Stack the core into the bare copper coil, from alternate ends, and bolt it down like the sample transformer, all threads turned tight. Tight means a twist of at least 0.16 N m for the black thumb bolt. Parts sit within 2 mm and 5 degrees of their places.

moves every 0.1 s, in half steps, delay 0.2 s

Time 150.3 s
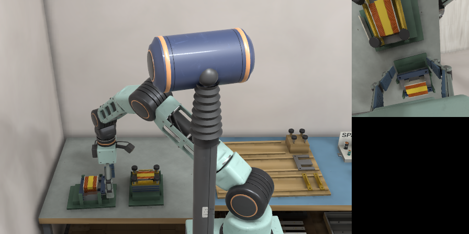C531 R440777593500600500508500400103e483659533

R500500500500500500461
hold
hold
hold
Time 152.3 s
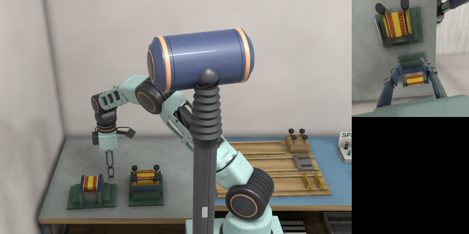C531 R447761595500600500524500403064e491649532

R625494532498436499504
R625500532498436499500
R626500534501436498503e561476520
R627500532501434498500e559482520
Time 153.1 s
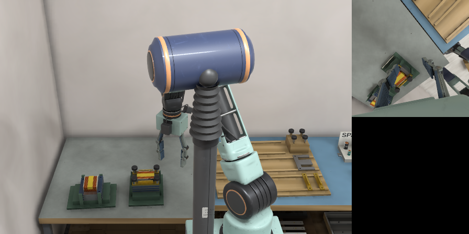C531 R502759609499600500594501465078e521636541

R626500534501436498504
R625500532500436500500
R627500532500434500503
R627500532500434500500
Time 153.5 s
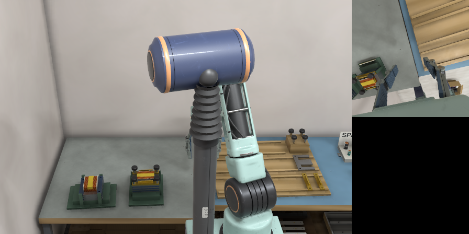C531 R530759616499600500599501513085e535635547

R624500533501436498503
R624502533501436498500
R625502532500436500503
R627500532500434500500
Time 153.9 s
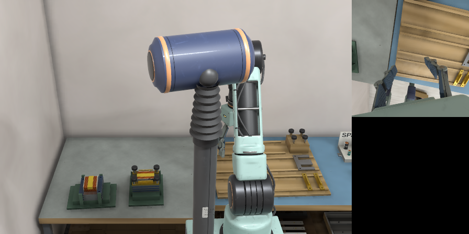C531 R558759623500600500581500559091e549638553

R626500534502434501504
R626500534503436499500
R627502532503436499500
R620512532503438499503e567544527
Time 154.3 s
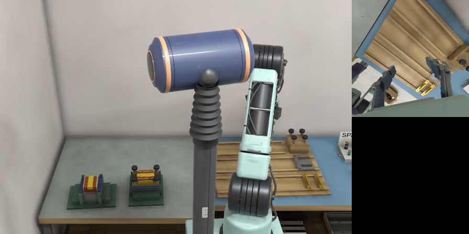C531 R587759630500600499543501590098e565645558

R615528530500442500504e565556531
R587556524500454500500
R556576515503470499500
R528566506503484497500
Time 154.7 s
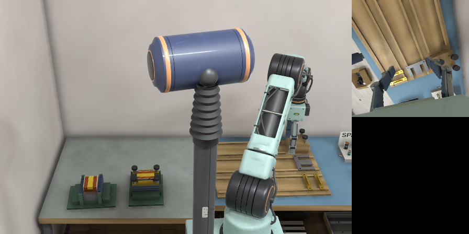C531 R611765636499600499502501600102e580657565

R507544505
R499522502
R498508499
hold
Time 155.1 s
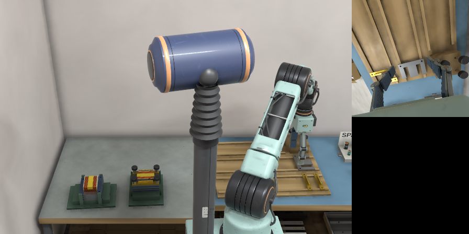C531 R614776637500600500495500600102e583663568

R500500500500500500500
hold
R500502500
R500508500
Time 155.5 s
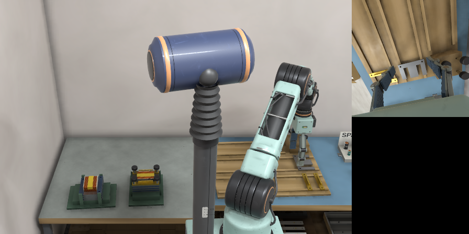C531 R614776637500600500495500600102e583663568

R500518500
R500524500
R500524500
R500522500
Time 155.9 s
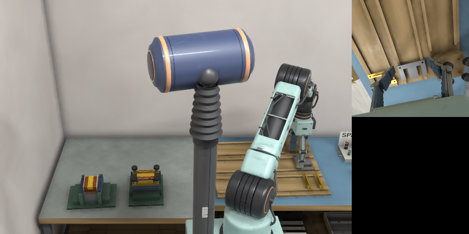C531 R614780637500600500495500600102e584664569

R502518501
R502510501
R500504500
hold
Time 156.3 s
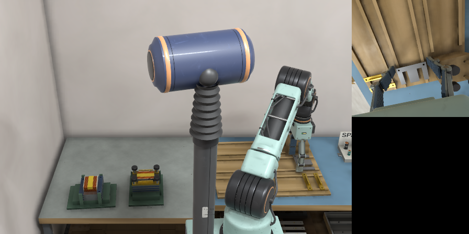C531 R615783637500600500495500600102e584666570

R500500500500500500484
R500500500
hold
hold
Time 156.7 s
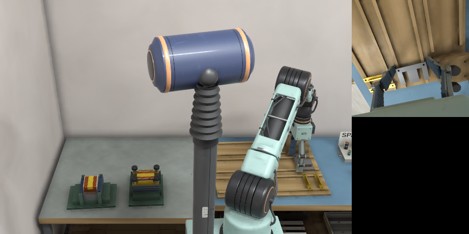C531 R615783637500600500495500600096e584666570

hold
hold
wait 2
R500482500
R498460499
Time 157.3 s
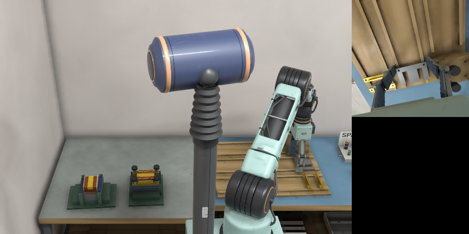C531 R615783637500600500495500600096e584666570

R490430498
R476412495
R447410489
R416424479
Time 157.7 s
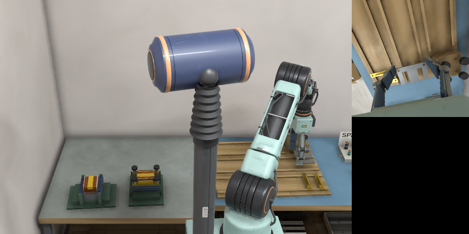C531 R612770637500600500495500600096e581658565

R394454475
R382480473
R376496473
R376498473
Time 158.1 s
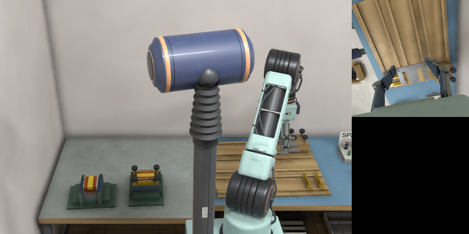C531 R590759632500600500495500600096e570646558

R376498471499498502500
R377498469
R376498471
R378500472
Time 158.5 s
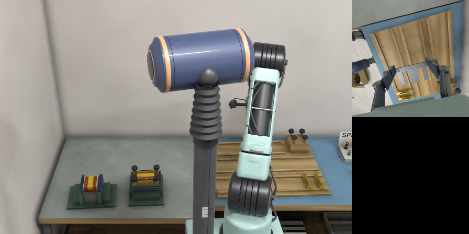C531 R563759626500600501494499600096e558639553

R378500472e445488488
R378498472498498499500
R376498473
R378500472
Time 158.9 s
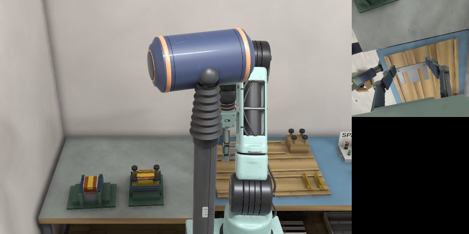C531 R535759620500600500494500600096e546636551

R378500472
R376498471
R378498472
R378500472
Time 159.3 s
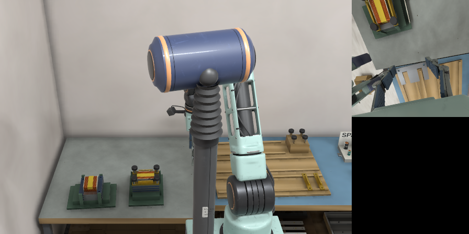C531 R508759613501600500494500600096e536637549

R376500473
R378500472500498500500
R378498472
R376500471
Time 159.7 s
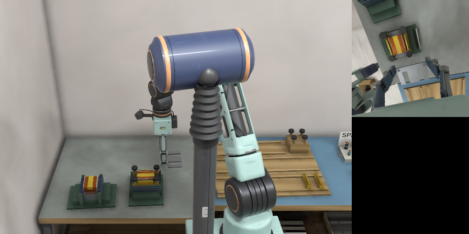C531 R480759607501600500493500600096e524640550

R376500471
R378500472
R378498474
R378500474502498501500
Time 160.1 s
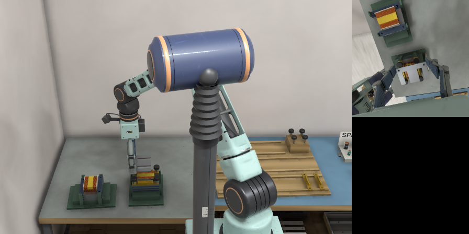C531 R453759601501600500493501600096e510647551

R376500471
R376500471
R376502473
R380506472
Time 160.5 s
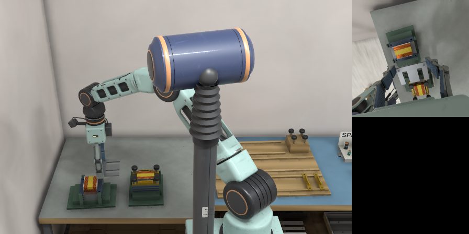C531 R426759595501600500492500600096e494659550

R394520475501498503500
R415534483
R448538491
R477534498
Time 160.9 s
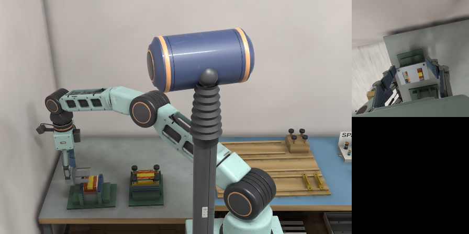C531 R403763590501600500491500600096e478681548

R493516502
R497504501
R500498500
hold
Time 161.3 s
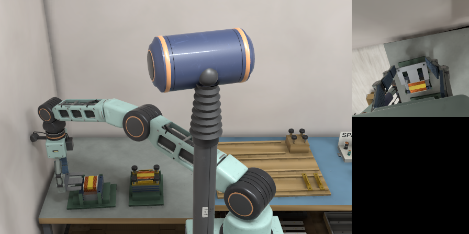C531 R400768590500600500491500600096e476686548

R502500501
R501510503
R503522503
R503528503
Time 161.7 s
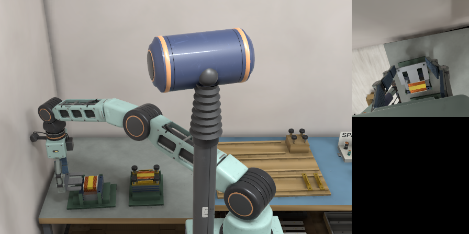C531 R400769590500600500491500600096e476686548

R502524501
R506512500
R513504500
R518498503
